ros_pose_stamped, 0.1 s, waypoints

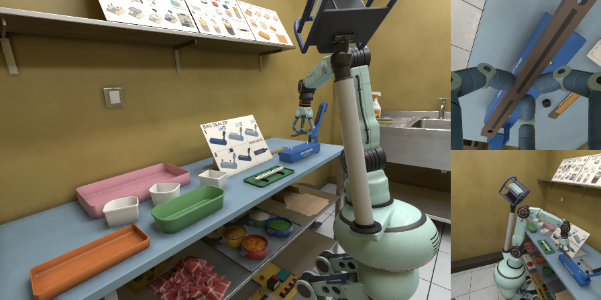R 325 -195 168, 10 -1 -99, 99 -5 10, 20, tips 0 -21 132, 14 10 130, -14 10 131. Base. Camera -305 971 435, 71 -66 -25, -69 -72 -7
pose: {position: {x: 0.3248, y: -0.1947, z: 0.1682}, orientation: {x: 0.723, y: 0.689, z: 0.035, w: 0.037}}
gripper: {position: 0.0205}
thumb: {thumb_x: 0.0000, thumb_y: -0.0206, thumb_z: 0.1316}
index: {index_x: 0.0144, index_y: 0.0095, index_z: 0.1304}
middle: {middle_x: -0.0138, middle_y: 0.0097, middle_z: 0.1307}
base: {forward: 0.0000, left: 0.0000, turn_left: 0.000}

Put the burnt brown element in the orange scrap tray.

pose: {position: {x: 0.3412, y: -0.1685, z: 0.1678}, orientation: {x: 0.724, y: 0.686, z: 0.053, w: 0.047}}
gripper: {position: 0.0056}
thumb: {thumb_x: 0.0000, thumb_y: -0.0166, thumb_z: 0.1295}
index: {index_x: 0.0134, index_y: 0.0076, index_z: 0.1288}
middle: {middle_x: -0.0119, middle_y: 0.0067, middle_z: 0.1292}
base: {forward: -0.0006, left: -0.0003, turn_left: 0.000}
